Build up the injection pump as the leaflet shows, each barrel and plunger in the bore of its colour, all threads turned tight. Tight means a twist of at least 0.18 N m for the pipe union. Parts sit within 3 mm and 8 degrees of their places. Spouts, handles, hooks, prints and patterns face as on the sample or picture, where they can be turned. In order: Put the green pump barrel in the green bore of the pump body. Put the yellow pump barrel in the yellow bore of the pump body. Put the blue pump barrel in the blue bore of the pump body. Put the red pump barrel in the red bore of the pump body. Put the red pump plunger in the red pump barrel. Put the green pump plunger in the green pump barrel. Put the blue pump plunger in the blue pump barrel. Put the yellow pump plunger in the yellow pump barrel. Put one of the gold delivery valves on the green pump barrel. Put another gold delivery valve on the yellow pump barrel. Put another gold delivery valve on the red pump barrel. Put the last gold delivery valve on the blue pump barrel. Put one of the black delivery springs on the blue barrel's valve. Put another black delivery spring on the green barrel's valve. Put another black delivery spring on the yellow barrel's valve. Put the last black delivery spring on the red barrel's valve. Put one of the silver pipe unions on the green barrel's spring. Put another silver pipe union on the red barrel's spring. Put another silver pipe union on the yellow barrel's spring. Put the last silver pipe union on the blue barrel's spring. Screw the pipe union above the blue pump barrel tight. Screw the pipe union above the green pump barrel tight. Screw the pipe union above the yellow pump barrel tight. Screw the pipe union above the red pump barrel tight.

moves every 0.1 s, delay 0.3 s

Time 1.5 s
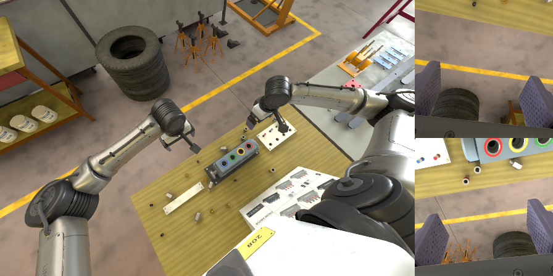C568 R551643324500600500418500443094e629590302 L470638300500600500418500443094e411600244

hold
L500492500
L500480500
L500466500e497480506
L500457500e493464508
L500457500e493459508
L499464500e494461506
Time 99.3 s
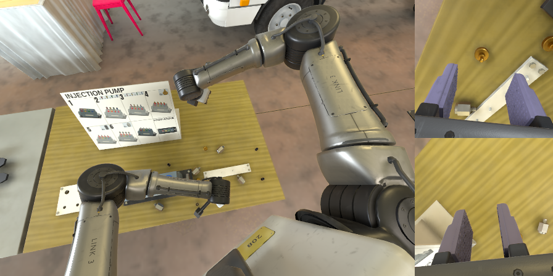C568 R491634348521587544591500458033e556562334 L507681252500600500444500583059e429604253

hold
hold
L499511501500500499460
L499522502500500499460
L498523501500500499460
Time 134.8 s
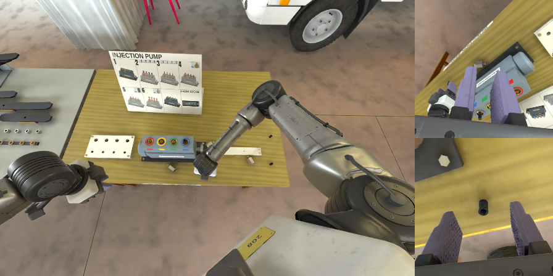C568 R495690277500600500599500486059e551608325 L417622257500600500445500583020e373555191

R499510499500500500460
R499518499500500500460
R500519498500500500460
R500513499e497505497
R500506500500500500460e497501499
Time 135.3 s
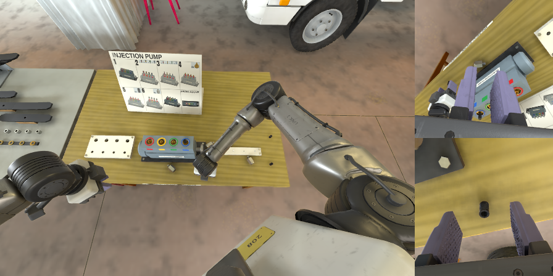C568 R494691277500600500599500486059e551609324 L417622257500600500445500583020e373555191

R499502501500500500460
R500500500500500500463
hold
hold
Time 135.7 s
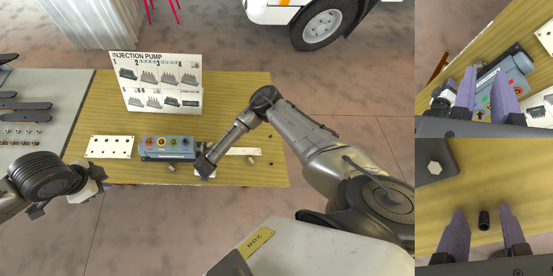C568 R494697277500600500599500486032e549611323 L417622257500600500445500583020e373555191

hold
hold
hold
hold
hold
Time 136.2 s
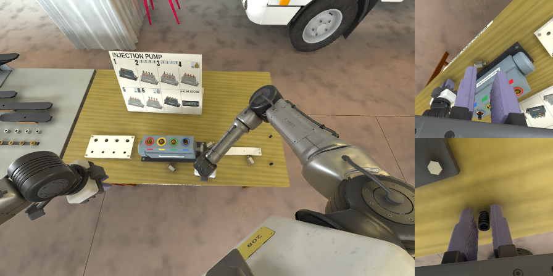C568 R494697277500600500599500486019e549611323 L417622257500600500445500583020e373555191

R500493500
R500484501
R498468502
R496455504
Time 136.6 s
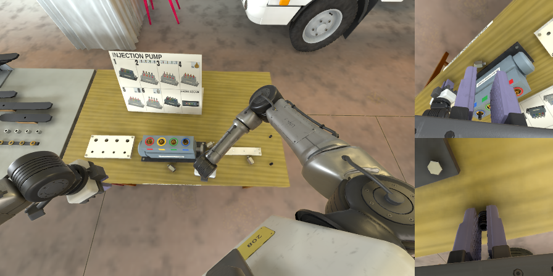C568 R494697277500600500599500486011e549611323 L417622257500600500445500583020e373555191

R492448507
R488449510
R483452514
R478456518e491467509
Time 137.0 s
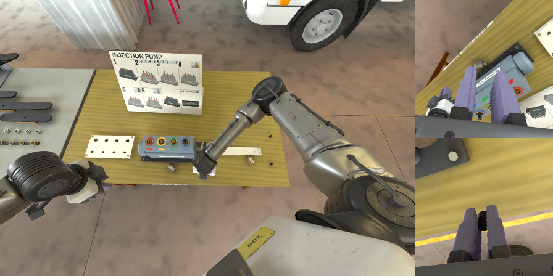C568 R493683278500600500599500486011e550605326 L417622257500600500445500583020e373555191

R472460522
R468466526
R465472528
R463478530
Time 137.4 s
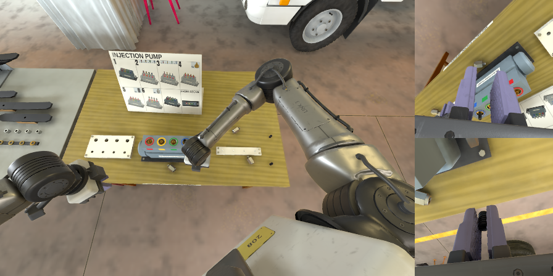C568 R486663284500600500599500486011e548592330 L417622257500600500445500583020e373555191

R461485532
R461491532
R467500527
R475506520501500501500
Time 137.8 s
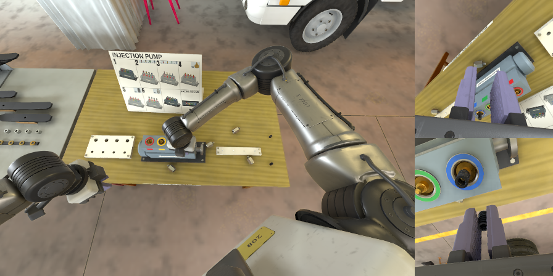C568 R471652296501600500599499486011e542583331 L417622257500600500445500583020e373555191

R487507511
R495503504
hold
hold
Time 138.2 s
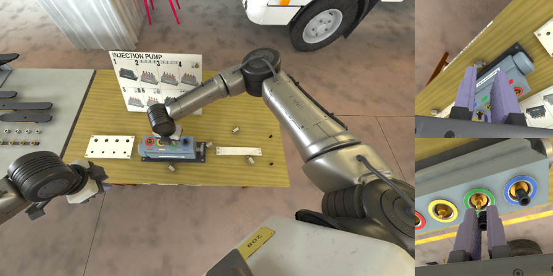C568 R459652306500600500599500486011e534583329 L417622257500600500445500583020e373555191

R500503499
R501507499e497501499
R501509499
R500508500
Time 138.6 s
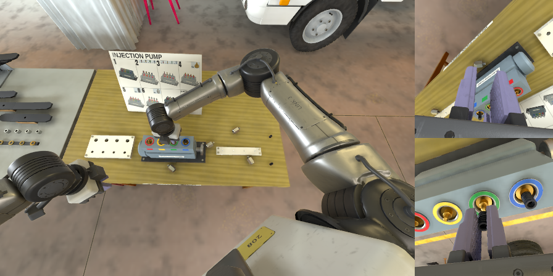C568 R458653306500600500599500486011e534583329 L417622257500600500445500583020e373555191

R500508500
R500507500
R500504500
hold
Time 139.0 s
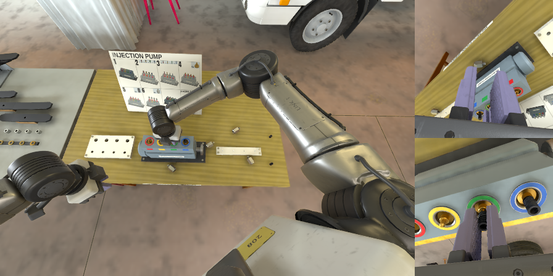C568 R459656306500600500599500486011e533584329 L417622257500600500445500583020e373555191

R500501500
hold
R500501500500500500510
R500501500500500500509
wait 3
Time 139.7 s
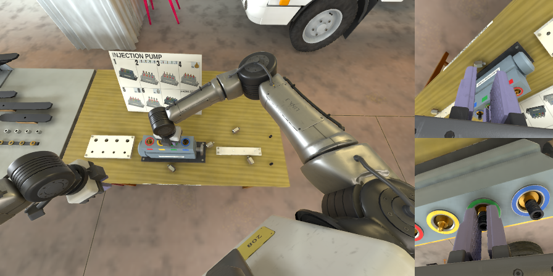C568 R458657306500600500599500486011e533585328 L417622257500600500445500583020e373555191

hold
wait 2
R500492500500500500539
R504484500
R520478504
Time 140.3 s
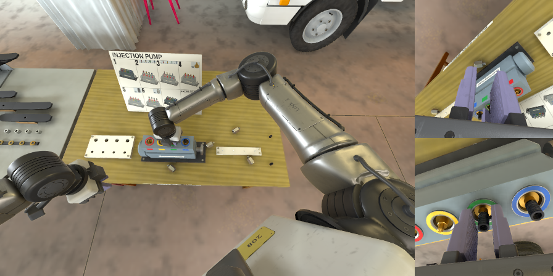C568 R458658306500600500599500486020e533585328 L417622257500600500445500583020e373555191

R538479507
R551485510
R555491510e554487510
R556496510
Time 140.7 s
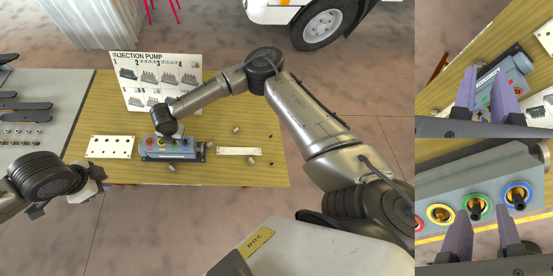C568 R464651307500600500599500486035e536582330 L417622257500600500445500583020e374555191

R557498510
R557501510
R557502510
R556503510
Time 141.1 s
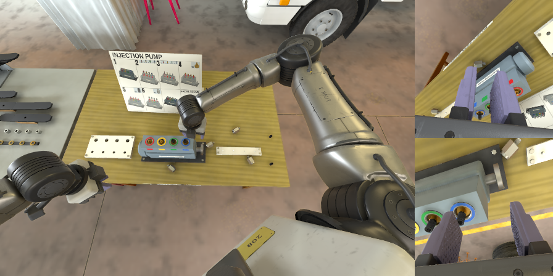C568 R486647311499600500599501486059e558577334 L417622257500600500445500583020e373555191

R556504510
R556506510e556495483
R556508510e555496479
R555509510e553496476
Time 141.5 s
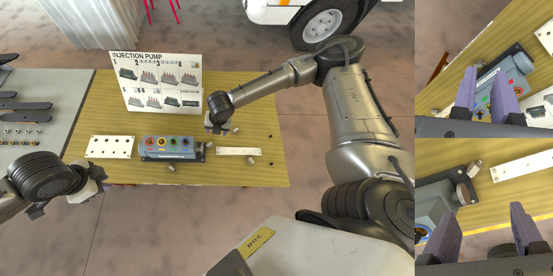C568 R509648315499600500599501486059e582576332 L417622257500600500445500583020e373555191

R555511509
R555512510
R555514510
R554517510
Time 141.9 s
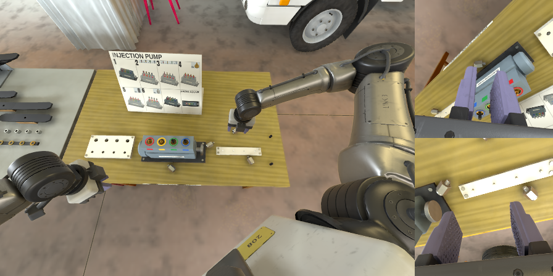C568 R532651319500600500599500486059e605575323 L417622257500600500445500583020e373555191

R553520509
R551523509
R550526509
R547530508
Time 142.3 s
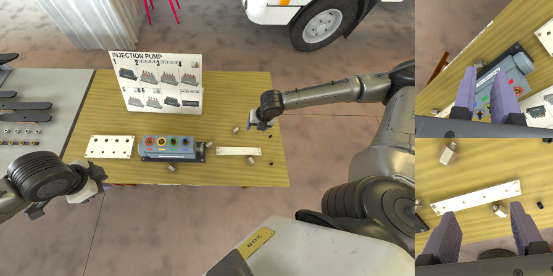C568 R554658323500600500599500486059e624574310 L417622257500600500445500583020e373555191

R543535508
R536541506
R529545505
R518542503
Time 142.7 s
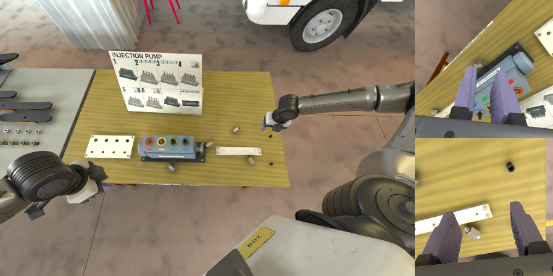C568 R574669326500600500599500486059e634573301 L417622257500600500445500583020e373555191

R509535502
R503520501
R501507500
hold
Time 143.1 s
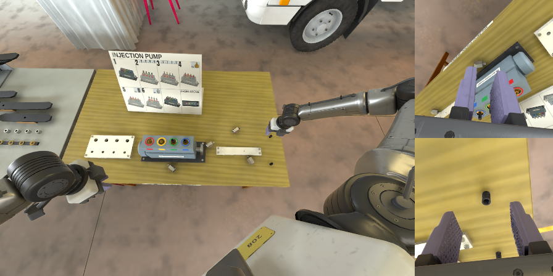C568 R585687328500600500599500486059e631576303 L417622257500600500445500583020e373555191

R500500500
R499501500500500500460
R499509500500500500460
R500517500500500499460
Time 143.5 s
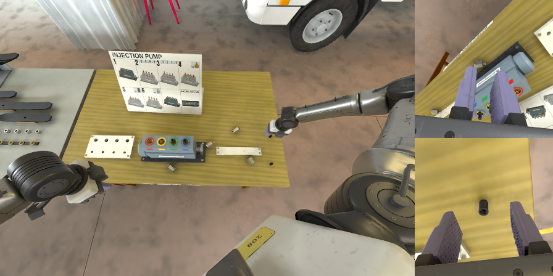C568 R586690328500600500599500486059e629578305 L417622257500600500445500583020e373555191

R500518499
R500513499
R500506500500500500460
R501502500500500500460
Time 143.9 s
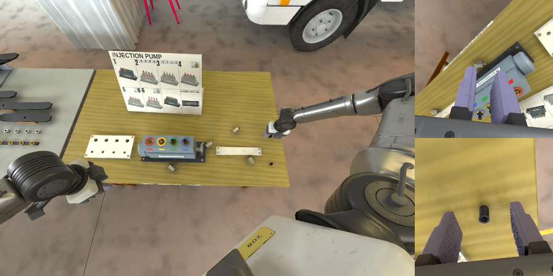C568 R585695328500600500599500486054e627580307 L417622257500600500445500583020e373555191

R500500500
hold
hold
hold
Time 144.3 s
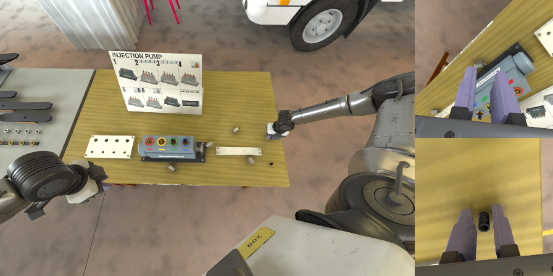C568 R585697328500600500599500486018e625582308 L417622257500600500445500583020e373555191

R500493500
R499484500
R495467500500501500500
R489453499500502500500
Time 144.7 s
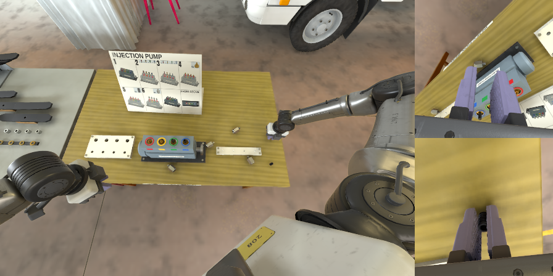C568 R585697328500600500599500486011e625582308 L417622257500600500445500583020e373555191

R479448497500502500500
R470452495500502500500
R461458494500502500500
R455463494499502500500
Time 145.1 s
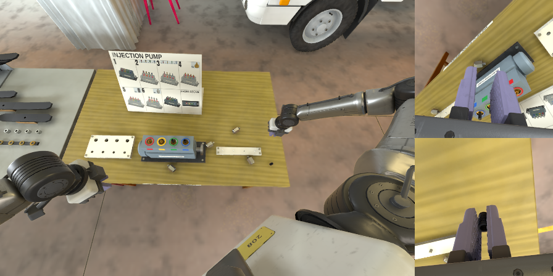C568 R582682328501600500599499484011e631577303 L417622257500600500445500583020e373555191

R451469493499502500500
R448473492500502500500e477503524
R446477492500502501500e470503528
R446479492500502501500e465501530
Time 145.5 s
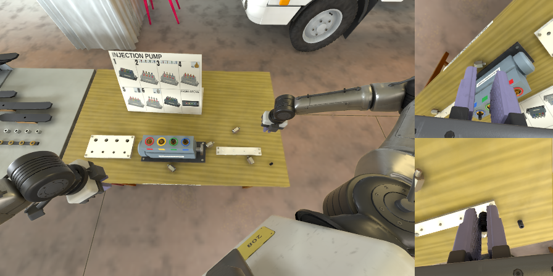C568 R566665325501600500598499482011e632574303 L417622257500600500445500583020e373555191

R446483492499502500500
R445485491500502500500
R443487491500503500500
R443488491
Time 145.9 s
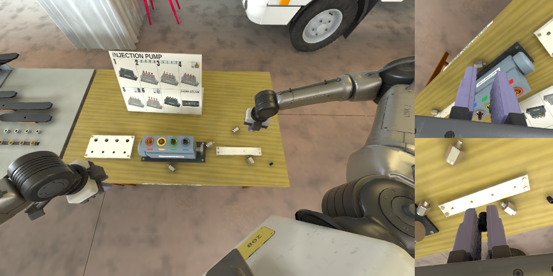C568 R545656322500600500598500479011e620575313 L417622257500600500445500583020e373556191

R443489492500502500500
R443491492500502501500e445500521
R443493491500502501500e442500517
R443494491500502500500
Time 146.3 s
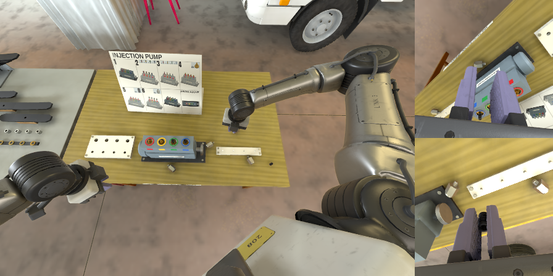C568 R521651318501600500597499476011e601578325 L417622257500600500445500583020e373556191

R442495491499502500500
R442497492500502500500
R443498491500502500500
R443499491500502501500
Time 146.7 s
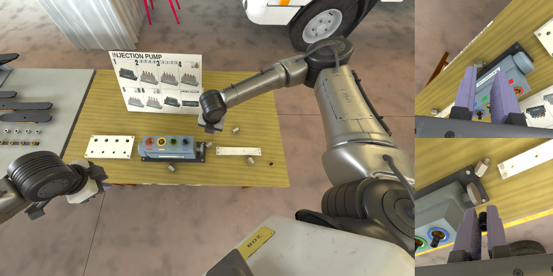C568 R498648315500600500596500473011e577578333 L417622257500600500445500583020e373555191

R443501491500502501500
R443502492500502501500e444504490
R443505491500502500500e443505486
R445508492501502500500e447507483
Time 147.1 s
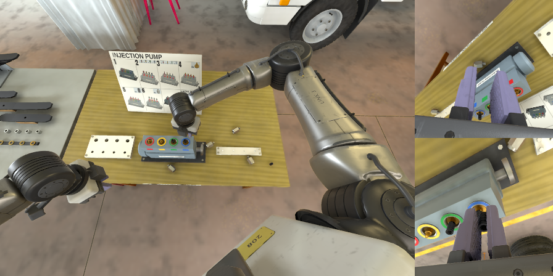C568 R477647312501600500595499470011e553581333 L417622257500600500445500583020e373555191

R455512493501502501500e457510483
R467514495500502501500
R483510498
hold
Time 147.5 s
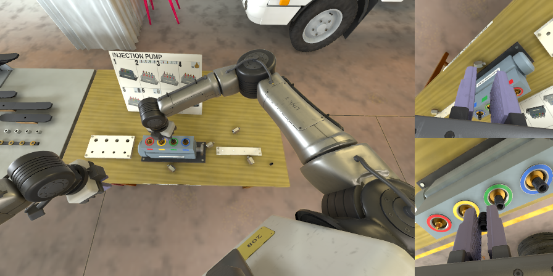C568 R451649308501600500594499467011e530583328 L417622257500600500445500583020e374555191

hold
R501501501
hold
R501504499
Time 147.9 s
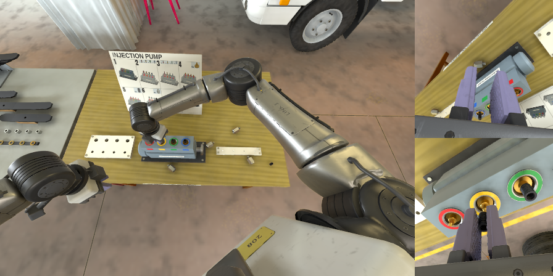C568 R445653307500600500594500466011e522586324 L417622257500600500445500583020e373555191

R502506499
R502508499
R500508500
R500508500
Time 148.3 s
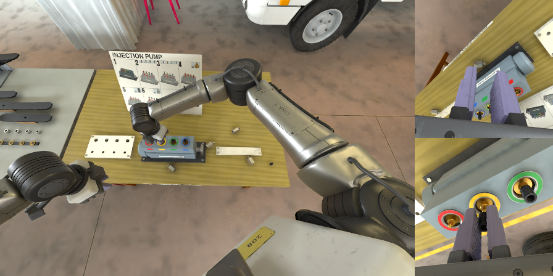C568 R445654307500600500594500466011e522586324 L417622257500600500445500583020e373555191

R500508500
hold
hold
hold
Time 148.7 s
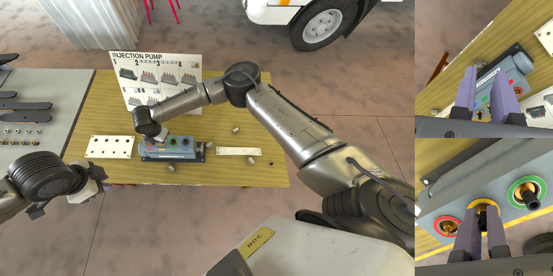C568 R445657307500600500594500466011e522588323 L417622257500600500445500583020e373555191

hold
R500501500500501500510
R500501500500501500509
hold
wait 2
